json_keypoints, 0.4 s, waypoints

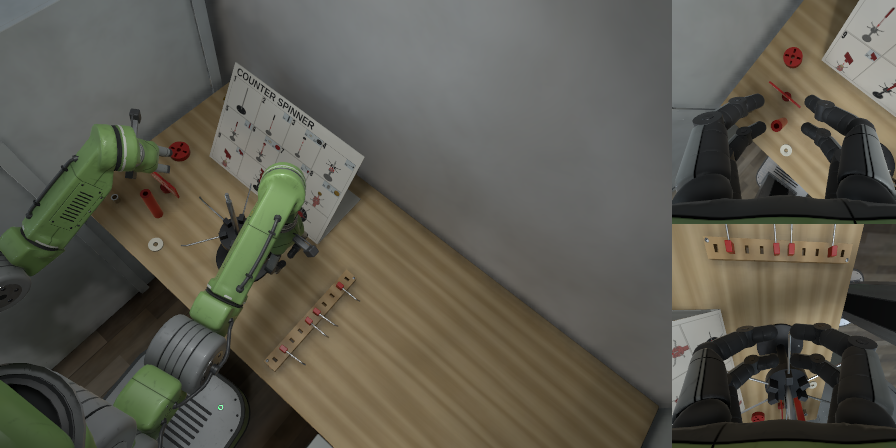R 491 -160 1021, -12 -3 -99, -99 9 12, 11, tips 18 -14 131, 18 14 131, -18 14 130, -18 -14 130. L 501 223 1054, 33 36 -87, 53 -84 -15, 44, tips 18 30 147, 18 -30 146, -18 -30 146, -18 30 146. Base. Camera 224 -389 1938, 40 17 -90, 54 -84 8
{"right": {"points": [505.6, -156.1, 1140.0, 506.7, -161.0, 1019.1, 475.6, -158.1, 1022.8], "thumb": [17.9, -13.5, 130.8], "index": [18.4, 14.0, 130.8], "middle": [-18.4, 14.0, 130.3], "ring": [-18.4, -13.8, 130.4]}, "left": {"points": [460.8, 179.4, 1158.8, 517.8, 196.3, 1049.7, 484.0, 249.9, 1059.2], "thumb": [18.4, 30.3, 146.8], "index": [18.4, -29.8, 146.2], "middle": [-18.4, -29.6, 146.5], "ring": [-18.4, 29.8, 146.5]}, "base": [0.0, 0.0, 0.000]}

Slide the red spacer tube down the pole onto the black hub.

{"right": {"points": [527.0, -307.7, 1111.8, 539.9, -314.9, 991.7, 509.2, -319.1, 992.7], "index": [18.4, 14.1, 131.0], "middle": [-18.4, 14.1, 130.2], "ring": [-18.4, -13.9, 130.3]}, "left": {"points": [402.7, 164.5, 1041.5, 479.4, 212.0, 956.1, 428.3, 251.3, 956.5], "thumb": [18.4, 30.4, 146.2], "index": [18.4, -30.1, 146.3], "middle": [-18.4, -29.9, 146.5], "ring": [-18.4, 29.6, 146.5]}, "base": [0.1, -0.1, 0.000]}
